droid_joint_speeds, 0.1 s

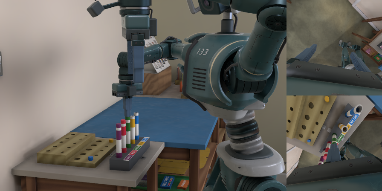R joints 105 84 -109 133 -92 86 -65, 312 -324 172, 0 0 -100, -92 -39 0, 0. L joints -3 124 22 98 127 -101 19, 356 403 435, 0 0 -100, 0 -100 0, 110. Torso joints 426. Base. Camera 451 1312 563, -12 -97 -19, -99 12 -1

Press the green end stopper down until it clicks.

[0.02, -0.01, 0.05, -0.01, 0.05, 0.05, 0.00, 1.00, 0.01, -0.02, -0.01, 0.01, -0.01, 0.00, 0.00, 0.00, 0.003, 0.000, 0.000, 0.00]
